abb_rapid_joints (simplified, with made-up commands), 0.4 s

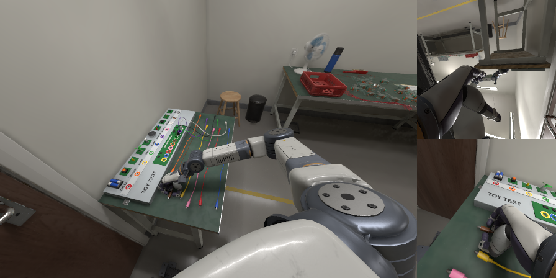R joints 57 41 -90 101 75 -31 17, 445 -24 746, -30 30 -91, 69 72 1, 10, tips 18 29 106, 18 65 108, 7 44 74, -10 40 66, -22 39 59. L joints -41 13 11 53 144 -107 56, 92 277 676, 68 -20 70, -24 85 47, 96, tips 15 12 123, 21 -106 124, 4 -106 125, -13 -107 122, -28 -104 102. Torso joints 661. Base. Head -30 44. Camera 120 -41 1376, 62 -35 -70, -50 -87 0
T_ROB_R: MoveAbsJ [56.8,41.2,-90.4,101.3,75.1,-31.3,16.8], v10, fine, tool0;
T_ROB_R: g_MoveTo 9.8;
T_ROB_R: Set_thumb [17.7,29.4,105.9];
T_ROB_R: Set_index [17.5,64.8,107.6];
T_ROB_R: Set_middle [6.6,43.5,73.7];
T_ROB_R: Set_ring [-9.8,39.9,66.0];
T_ROB_R: Set_little [-21.5,39.0,59.3];
T_ROB_L: MoveAbsJ [-40.9,12.9,11.2,53.1,144.1,-106.7,56.3], v10, fine, tool0;
T_ROB_L: g_MoveTo 96.0;
T_ROB_L: Set_thumb [15.0,12.0,123.1];
T_ROB_L: Set_index [21.1,-105.7,124.2];
T_ROB_L: Set_middle [4.0,-106.2,125.3];
T_ROB_L: Set_ring [-12.5,-106.9,121.5];
T_ROB_L: Set_little [-28.2,-104.4,102.2];
Set_torso [661.2];
Set_base [0.0,0.0,0.0];
Set_head [-29.7,44.5];

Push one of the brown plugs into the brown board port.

T_ROB_R: MoveAbsJ [56.7,41.1,-90.4,101.1,75.1,-31.3,16.7], v10, fine, tool0;
T_ROB_R: g_MoveTo 2.9;
T_ROB_R: Set_thumb [17.8,34.4,105.9];
T_ROB_R: Set_index [18.5,59.7,107.5];
T_ROB_R: Set_middle [6.6,43.6,73.9];
T_ROB_R: Set_ring [-9.8,40.0,66.1];
T_ROB_R: Set_little [-21.4,39.0,59.3];
T_ROB_L: MoveAbsJ [-40.9,12.9,11.2,53.2,144.1,-106.6,56.4], v10, fine, tool0;
Set_head [-29.6,44.5];
